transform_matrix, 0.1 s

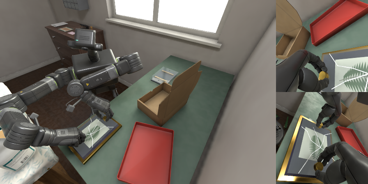R 572 -199 33, 0 0 -100, -14 99 0, 17, tips 15 32 124, 24 65 125, 6 63 125, -10 43 56, -22 42 51. L 487 -45 32, 0 0 -100, -52 -85 0, 16, tips 15 -32 124, 24 -60 125, 7 -65 125, -10 -42 56, -22 -42 51. Base. Camera 936 -30 605, -68 28 -68, 39 92 -1
right matrix: -0.990 -0.141 0.001 0.572 -0.141 0.990 0.003 -0.199 -0.001 0.003 -1.000 0.033; gripper: 0.017; thumb: 0.015 0.032 0.124; index: 0.024 0.065 0.125; middle: 0.006 0.063 0.125; ring: -0.010 0.043 0.056; little: -0.022 0.042 0.051
left matrix: 0.854 -0.520 0.000 0.487 -0.520 -0.854 -0.003 -0.045 0.002 0.003 -1.000 0.032; gripper: 0.016; thumb: 0.015 -0.032 0.124; index: 0.024 -0.060 0.125; middle: 0.007 -0.065 0.125; ring: -0.010 -0.042 0.056; little: -0.022 -0.042 0.051
base: 0.000 0.000 0.000

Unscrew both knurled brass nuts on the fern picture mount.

right matrix: -0.990 -0.138 0.001 0.572 -0.138 0.990 0.002 -0.199 -0.001 0.002 -1.000 0.034; gripper: 0.002; thumb: 0.015 0.041 0.121; index: 0.023 0.059 0.123; middle: 0.006 0.058 0.123; ring: -0.011 0.043 0.056; little: -0.021 0.041 0.051
left matrix: 0.852 -0.523 0.000 0.486 -0.523 -0.852 -0.001 -0.046 0.000 0.001 -1.000 0.032; gripper: 0.001; thumb: 0.016 -0.041 0.121; index: 0.023 -0.055 0.123; middle: 0.006 -0.059 0.123; ring: -0.010 -0.043 0.055; little: -0.021 -0.041 0.052
